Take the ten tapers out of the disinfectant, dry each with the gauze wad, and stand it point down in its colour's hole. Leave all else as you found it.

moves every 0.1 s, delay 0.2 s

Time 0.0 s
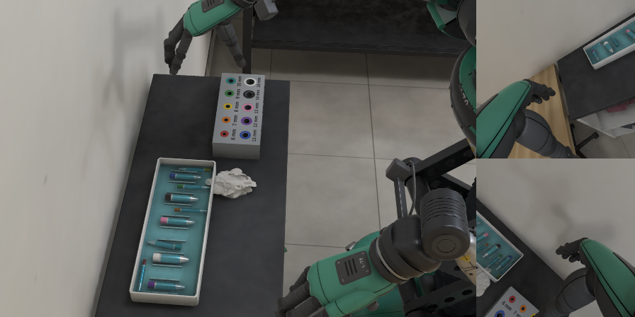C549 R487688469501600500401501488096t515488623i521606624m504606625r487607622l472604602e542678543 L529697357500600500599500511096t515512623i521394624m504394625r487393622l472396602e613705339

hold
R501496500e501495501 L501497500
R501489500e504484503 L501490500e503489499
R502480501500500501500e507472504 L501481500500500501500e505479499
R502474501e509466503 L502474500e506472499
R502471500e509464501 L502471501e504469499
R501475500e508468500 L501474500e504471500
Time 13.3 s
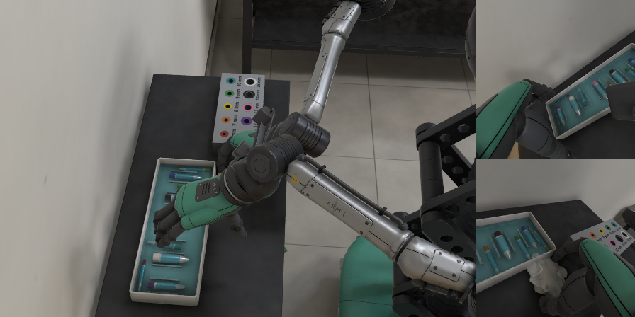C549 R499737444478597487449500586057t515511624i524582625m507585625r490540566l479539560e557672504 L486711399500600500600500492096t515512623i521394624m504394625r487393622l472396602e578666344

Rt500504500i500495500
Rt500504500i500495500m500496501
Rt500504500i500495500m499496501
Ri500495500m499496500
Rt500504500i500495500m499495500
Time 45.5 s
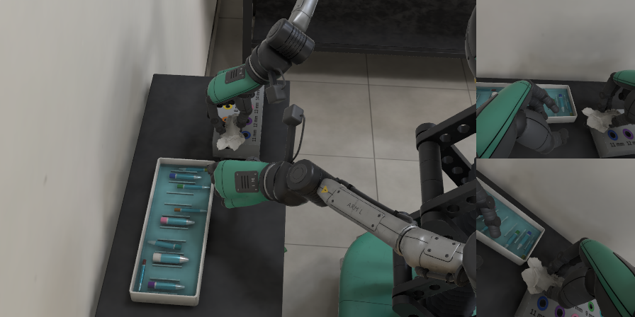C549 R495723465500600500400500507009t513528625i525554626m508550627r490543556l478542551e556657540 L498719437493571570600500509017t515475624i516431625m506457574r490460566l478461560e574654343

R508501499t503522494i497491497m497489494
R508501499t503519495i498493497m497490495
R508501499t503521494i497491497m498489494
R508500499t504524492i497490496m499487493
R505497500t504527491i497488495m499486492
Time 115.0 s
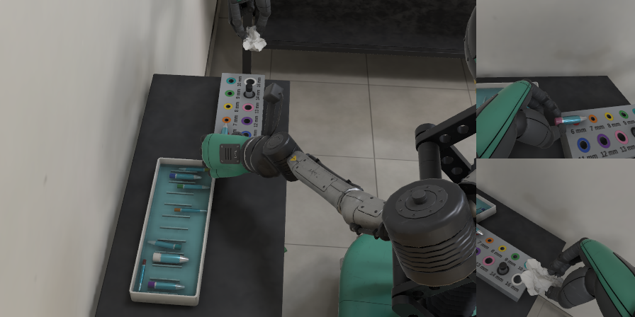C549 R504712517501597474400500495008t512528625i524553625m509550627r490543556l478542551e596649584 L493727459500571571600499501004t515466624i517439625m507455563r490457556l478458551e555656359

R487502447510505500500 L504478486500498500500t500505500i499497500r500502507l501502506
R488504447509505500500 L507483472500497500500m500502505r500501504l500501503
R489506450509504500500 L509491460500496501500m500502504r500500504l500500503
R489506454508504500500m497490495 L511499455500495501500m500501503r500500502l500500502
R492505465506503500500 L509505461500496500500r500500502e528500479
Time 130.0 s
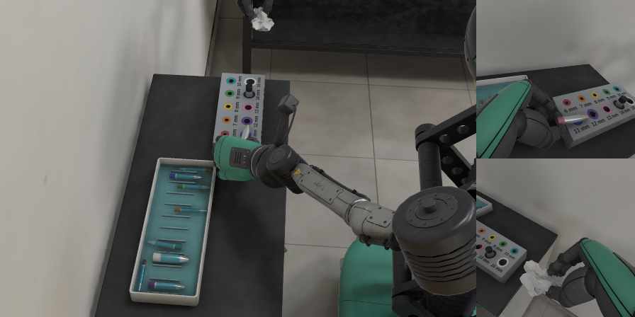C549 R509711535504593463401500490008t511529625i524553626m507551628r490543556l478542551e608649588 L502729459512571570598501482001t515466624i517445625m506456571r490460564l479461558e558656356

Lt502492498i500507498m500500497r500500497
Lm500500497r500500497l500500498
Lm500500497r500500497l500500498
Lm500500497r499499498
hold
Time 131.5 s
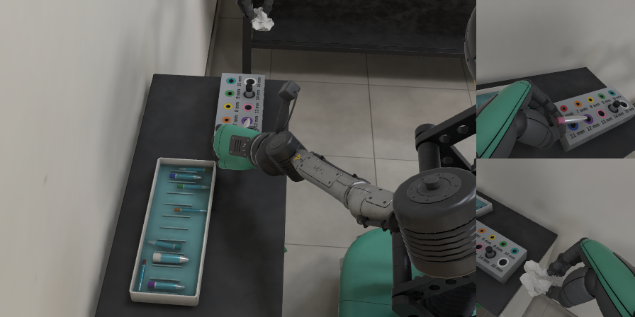C549 R509711535504593463401500490008t511529625i524553626m507551628r490543556l478542551e608648588 L502722459513574566598501479002t515467624i516444626m506455564r490457557l478458551e556648357

L503481511469517512500t503488497i502512496m500500499e489430556
L503482511468517515500t503486496i502513495r500499499e496441555
L504484511469517517500t502484495i502514495e500458547
L506487510471518518500e500477534
L506489510472518520500t502488496i502511496e497493522
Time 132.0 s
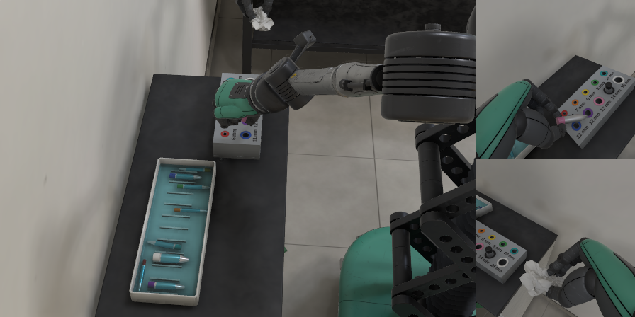C549 R509711535504593463401500490008t511529625i524553626m507551628r490543556l478542551e608648588 L502714462506598518588503453002t516466624i516444626m506455563r490457556l478458551e549616379

L506493509474517522500t502492498i501508497e493505514
L506495509476517524500e490512511
L506495508478518525500e489517508
L507496508480518526500i501508498e488522507
L508499512485521523500m500500501r500501500e488528498
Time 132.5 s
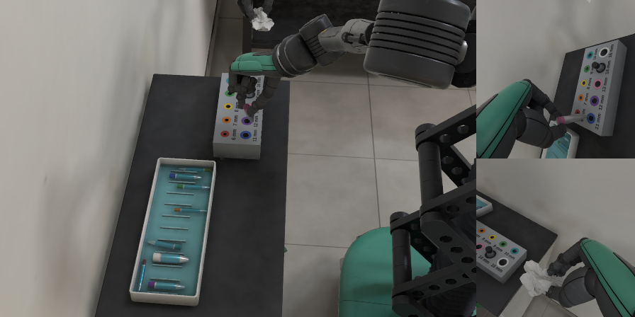C549 R509711535504593463401500490008t511529625i524553626m507551628r490543556l478542551e608648588 L504709465467591476567505426002t516467624i516444626m506455563r490457556l478458551e547613391

L509500520491526518500t501490497i502510497e491526492
L510501527496532511500t501488496i502512495m501500500e495524484
L511502533499536504500t501486496i502514495m500500499r500499500e499514486
L509504531501533501500t501484495i502515494e500508491
R500500500 L507508525501526500500t502483494i503516493
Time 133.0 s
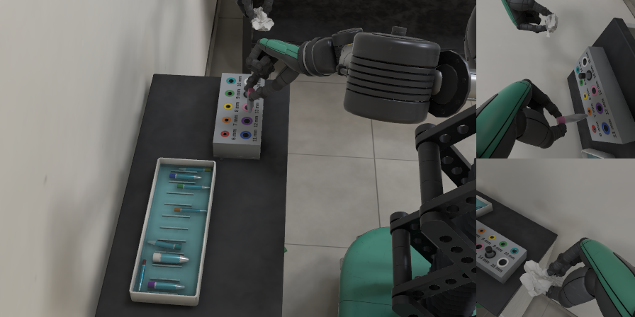C549 R509711535504593463401500490008t511529625i524553626m507551628r490543556l478542551e608648588 L507708476430570486525506403002t516466624i516444626m507455563r490458556l478458551e542625389

L505512516501516499500i503517493
L502515507501508498500
L501513501t501487496i502513495
L500510499500500500500t501492497i502508497r499500499
Lt500493498i501507498
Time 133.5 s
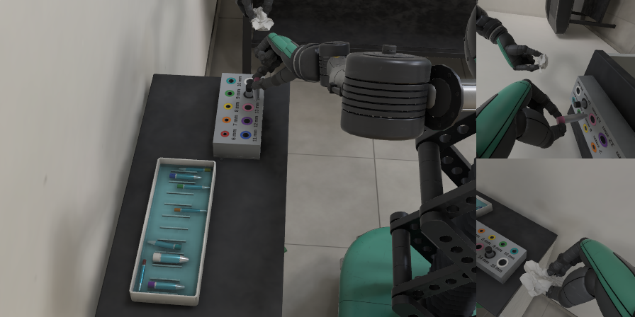C549 R509711535504593463401500490008t511529625i524553626m507551628r490543556l478542551e607648588 L510713486430571510492506401001t516466624i516444625m506455563r490457556l478458551e541630388

L500502500500500500500
Lt501492498m500500501r500500501
Li501508497
hold
L499500499500500499500
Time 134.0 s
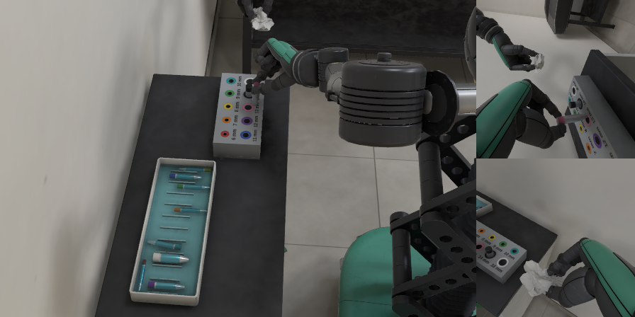C549 R509711535504593463401500490008t511529625i524553626m507551628r490543556l478542551e607648588 L510715486430571510492506401002t515466624i516443626m506455563r490457556l478458551e541632388

L497499499499500498500
L495499499498500498500
L495499500498500498500
L495501500499499498500
L495502501
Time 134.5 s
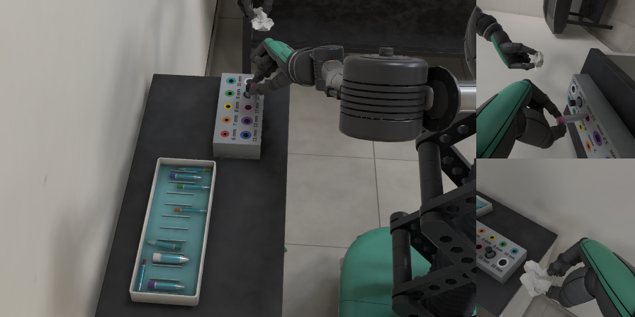C549 R509711535504593463401500490008t511529625i524553626m507551628r490543556l478542551e607648588 L508715486432572509492505400002t516467624i516444625m506455564r490457557l478458551e541631388

L496503502
L497502502
L497502502
L497503502
L499504501
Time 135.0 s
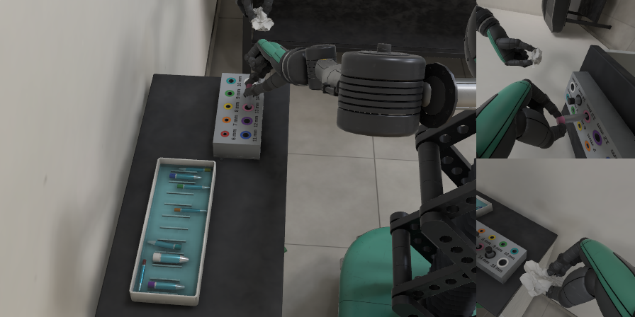C549 R509711535504593463401500490008t511529625i524553626m507551628r490543556l478542551e607648588 L506716486433573508493504400002t516467624i516444625m506455564r490457557l478458551e540631390

L500504500
L501504499
L501505499
L501506499
L501506499
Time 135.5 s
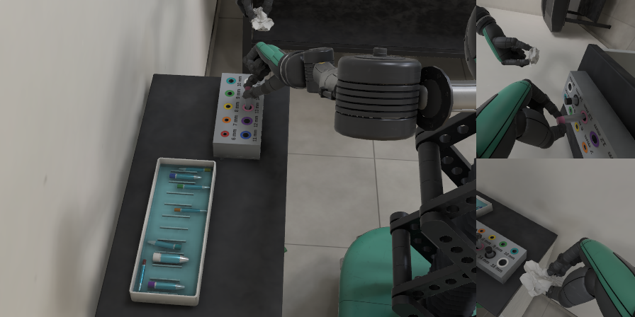C549 R509711535504593463401500490008t511529625i524553626m507551628r490543556l478542551e607648588 L506719487433573508493504400002t516467624i516444625m506455564r490457557l478458551e540633390

L501506499
L500505499
L500505500
L500506500
L501506500
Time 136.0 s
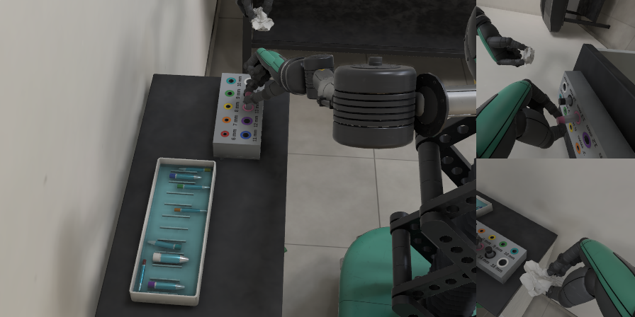C549 R509711535504593463401500490008t511529625i524553626m507551628r490543556l478542551e607648588 L506722486433573508493504400002t516467624i516444625m506455564r490457557l478458551e539636390

L500505500
L500505500
L500504500
hold
L500500500
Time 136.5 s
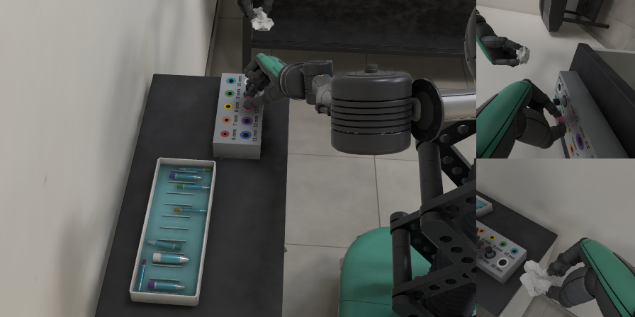C549 R509711535504593463401500490008t511529625i524553626m507551628r490543556l478542551e607648588 L506725487433573508493504400002t516467624i516444625m506455564r490457557l478458551e539639390

hold
Lt500492498
Lt500496499i501504499
Lt501500500i500499500
Lt501501500
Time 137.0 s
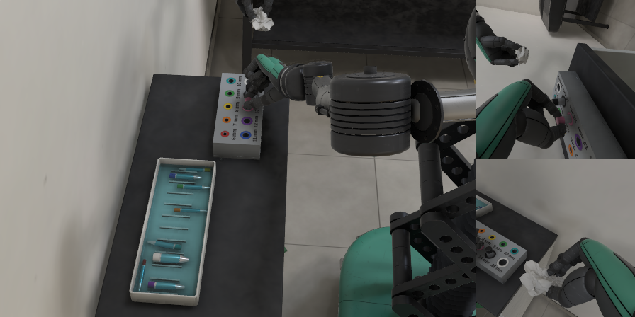C549 R509711535504593463401500490008t511529625i524553626m507551628r490543556l478542551e607648588 L506725487433573508493504400002t515467624i516444625m506455564r490457557l478458551e539639390

Lt500502500i499499500
Lt500502500i500498500
Lt500503500i500496500
Lt500504500i499493500m500502503r500502503l500500502
Lt500502500m500501503r500501503l500501503
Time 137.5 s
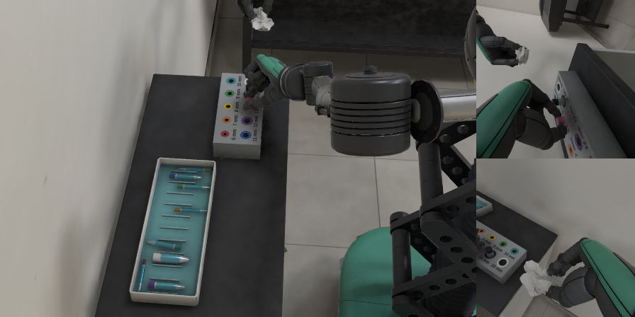C549 R509711535504593463401500490008t511529625i524553626m507551628r490543556l478542551e607648588 L506725487433573508493504400006t515469624i516441626m506455564r490457557l478458551e539639390

Lm500501507r500503504l501503504
Lm500500506r500503504l501502505
L500496500r500502504l500500503
L500491500m500500502r500500502l500500503e501488501
L501483500m500500502r500500502
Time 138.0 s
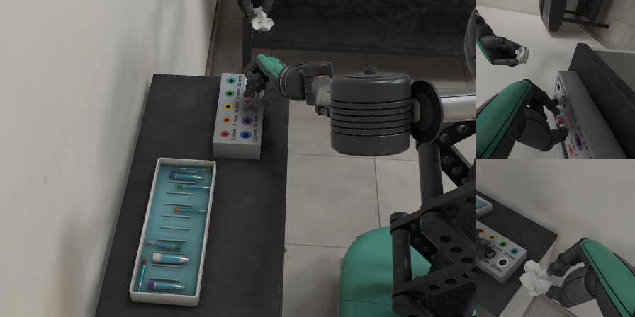C549 R509711535504593463401500490008t511529625i524553626m507551628r490543556l478542551e607648588 L506725487433573508493504400011t515472624i515434626m507457571r490461562l479461557e539639390

L504478500m500500502r500500502
L505476499l501500501
L506477499r500499501
L504483500r500499501
L502492500
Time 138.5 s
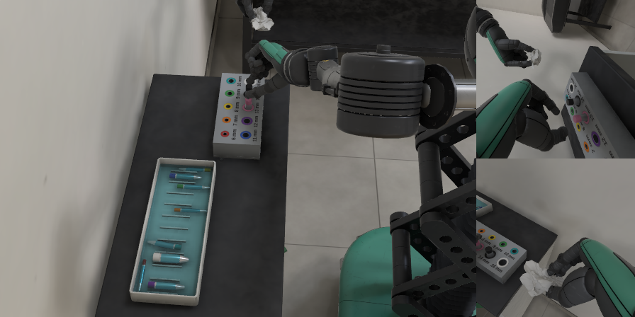C549 R509711535504593463401500490008t511529625i524553626m507551628r490543556l478542551e608648588 L507716486432573508493504400011t515472624i515434626m507457574r490461565l479461559e540631390

L500498500
hold
hold
Lt500502500i500498500
Lt499511502i499487502
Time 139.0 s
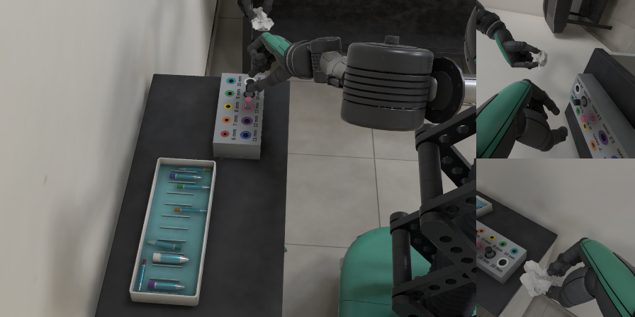C549 R509711535504593463401500490008t511529625i524553626m507551628r490543556l478542551e608648588 L508712486433573508493504400011t515472624i515434626m507457574r490460566l479461559e541628389

Lt499525502i499473501
Lt500533499i500469498
Lt500529497i501474496
hold
hold
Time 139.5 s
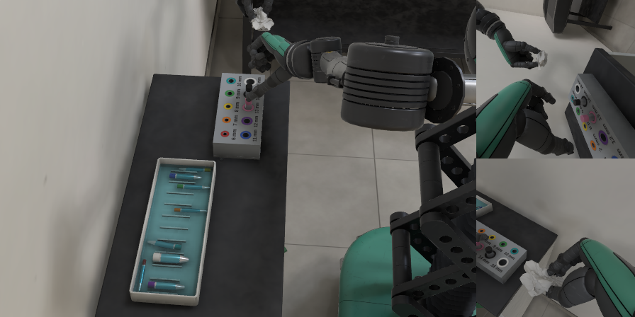C549 R509711535504593463401500490008t511529625i524553626m507551628r490543556l478542551e608648588 L508712486433573508493504400054t515500626i514405626m507457574r490460566l479461559e541628389

hold
L500500499500500499500t500499500
L498500496500496497500t500489502i500506502
L495500492500491494500t501485501i500511502
L491501486500483489500t501485497i500512501e503485506
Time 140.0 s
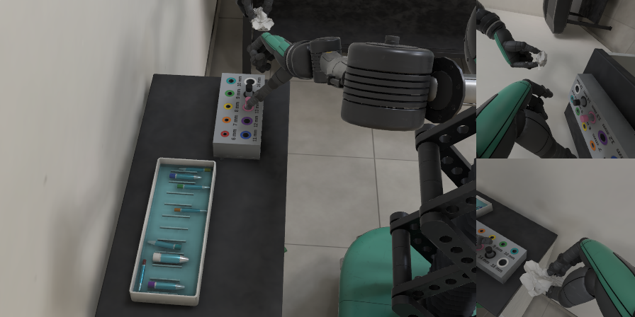C549 R509711535504593463401500490008t511529625i524553626m507551628r490543556l478542551e608648588 L508713486433574508494504400070t514510623i515395624m507457574r490460566l479461559e541628389

L487502480501476484500t500489492i500511497e503488504
L485502475502471481500t500489484i500510491e501504492
L483503471504469480500t501491486i501512484e501512482
L481502466507469481500t501489490i501511485e503512479
L479502462509469482500t501489496i501510491e505516474
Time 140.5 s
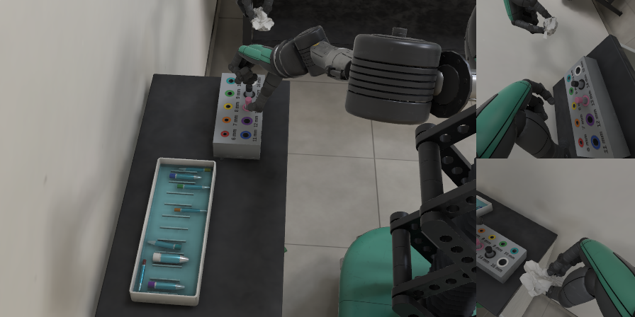C549 R509711535504593463401500490008t511529625i524553626m507551628r490543556l478542551e607648588 L503714476455588487532503405037t516488613i515415620m507457574r490460566l479461559e542625389

L477500458511470484500t501490498i501510497
L476501454512471485500t501490500i501511500
L477501454512476487500i501510500
L479504457510484490500i500505500
L483508464507500493500t500500499i500501500e513514475
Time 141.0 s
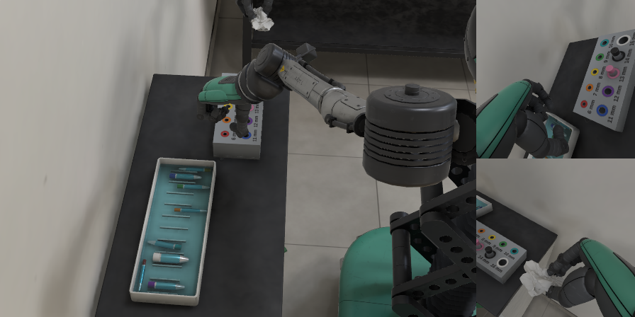C549 R509711535504593463401500490008t511529625i524553626m507551628r490543556l478542551e607648588 L492715455490599490577501436012t517472607i517433608m507457574r490460566l479461559e546632374

L486513471504515496500t500504499i501503499r500500499e510516481
L489515478502523498500t500503500i500501500r500499500e506518488
L491514484501526500500t500499500r500499500e504526491
L493515486500529501500t500496499i500503499m500500499r500500499l500500499e503535494
L494518484500532501500t500498500i500500501m500500501r500501500l500500501e500542499
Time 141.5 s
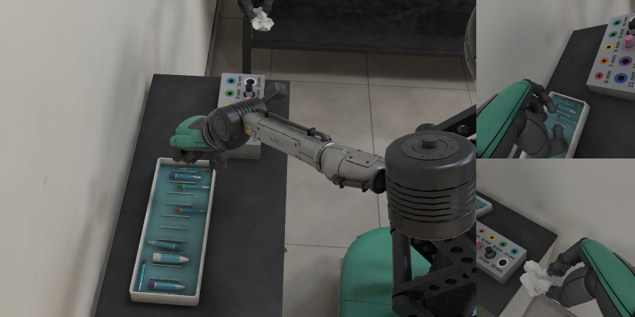C549 R509711535504593463401500490008t511529625i524553626m507551628r490543556l478542551e608648588 L485721440501600499568499426011t518473606i518437607m507457574r490460566l479461559e552639363

L492516483500535501500t500498499i500502499m499500500l500501500e497538507
L493519483500535500500t500499501i500499501m499500501r500500501l500500501e493531515
L493516485501533500500i500499500e489522522
L495513489501526500500e490514521
L497509493500518501500
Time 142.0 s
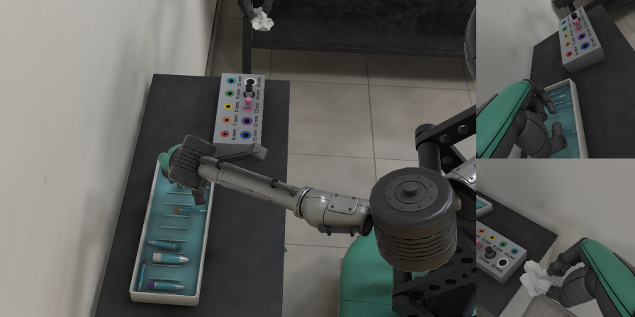C549 R509711535504593463401500490008t511529625i524553626m507551628r490543556l478542551e608648588 L481730432501600500517499401006t518469606i518438608m506457574r490460566l479461560e551657364

L499504496500510501500
L500501498
hold
hold
L500506501499499500500
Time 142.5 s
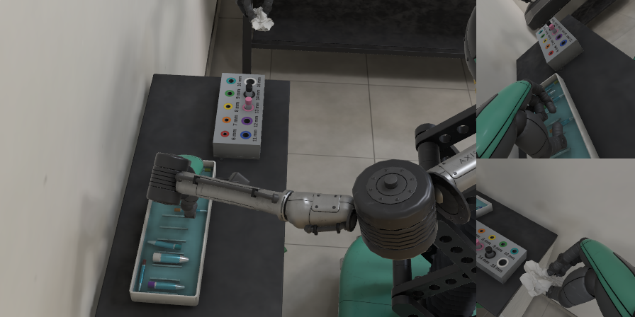C549 R509711535504593463401500490008t511529625i524553626m507551628r490543556l478542551e607648588 L480733429500600501494501400007t517469607i518437608m506457574r490460566l478461560e548662371

L500511501499498501500
L500515501499498501500
L500514500
L500513500
L500511499
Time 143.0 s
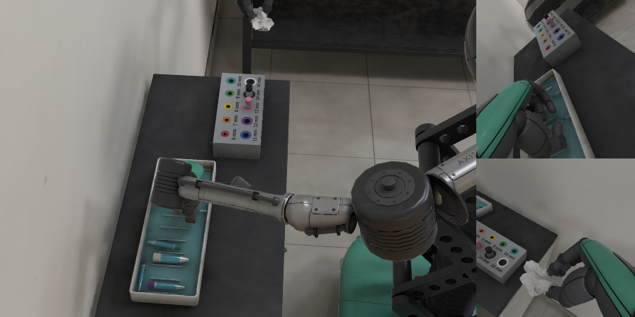C549 R509711535504593463401500490008t511529625i524553626m507551628r490543556l478542551e607648588 L480738429500600499496499400007t517469607i518437608m506457574r490460566l478461560e548663372

L500507500
L500505500
L500503500
hold
hold
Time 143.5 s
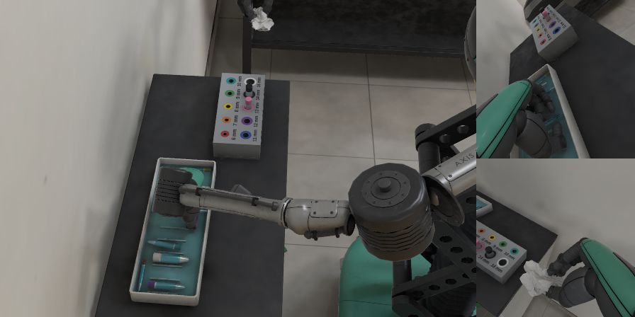C549 R509711535504593463401500490008t511529625i524553626m507551628r490543556l478542551e607648588 L480742429499600500496499400007t518469607i518438607m506457574r490460566l478461560e548666373

Lt500497500i500502501
Lt500495500i500504501
hold
Li500505500
Li501505500
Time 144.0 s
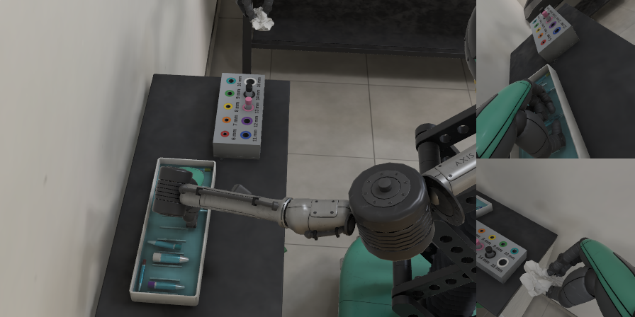C549 R509711535504593463401500490008t511529625i524553626m507551628r490543556l478542551e608648588 L480742430499600500496500400002t518465607i518439608m506457574r490460566l478461560e547666373

L500502498t500499500i501505500
L501501498t500498500i501505500
Lt500498500i500505500
Lt500497500i500503500
Lt500500499i500503499l500500499
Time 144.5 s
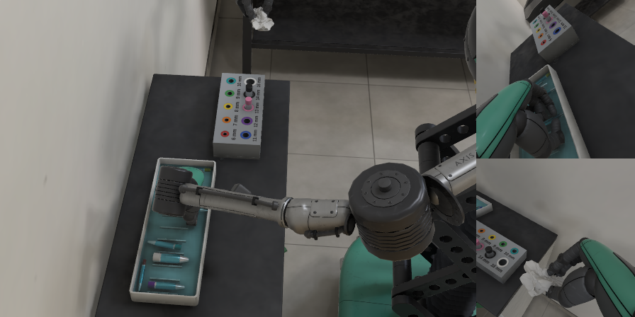C549 R509711535504593463401500490008t511529625i524553626m507551628r490543556l478542551e607648588 L480742430499600500496500400000t518463607i519444608m506457574r490460566l478461560e547666373

Lt501497497i501505497m500500498r500500498l500500498
Lt501496497i501506497m501500497r500500497l501500497
Lm501500497r500500497
Lm500500497r500500497l501499497
Lm500500497r500500497
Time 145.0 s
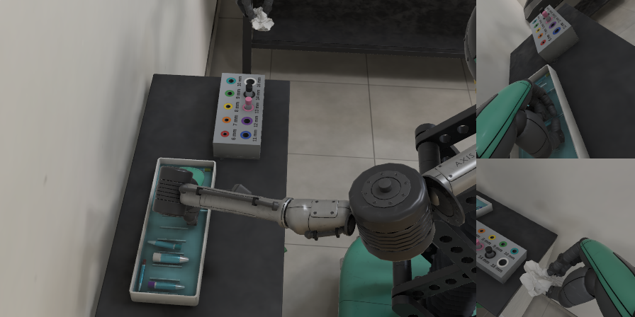C549 R509711535504593463401500490008t511529625i524553626m507551628r490543556l478542551e607648588 L480742429499600500496500400000t518462606i519446608m506457572r490460564l479461558e548666373

Lm500500497r500500497l500500498
Lm500500497r500500497l500500498
hold
Lm500500497r500499497l500499498
hold
